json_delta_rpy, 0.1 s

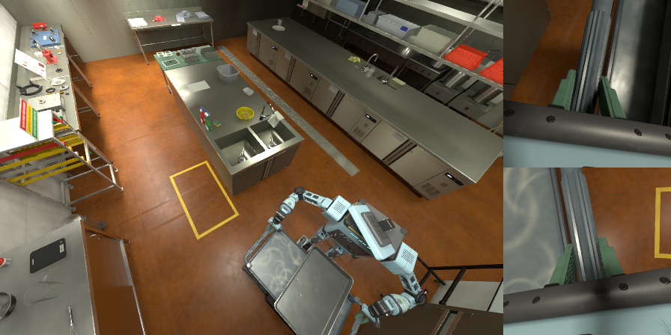R 410 -523 932, 57 1 -82, 0 -100 -1, 33. L 412 363 937, 58 0 -81, 0 -100 0, 33. Base. Camera 858 -494 2506, -44 -32 -84, -69 72 8

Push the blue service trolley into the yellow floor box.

{"right": {"grip": 0.00}, "left": {"grip": 0.00}, "base": {"forward": 6.8, "left": 0.1, "turn_left": 0.0}}
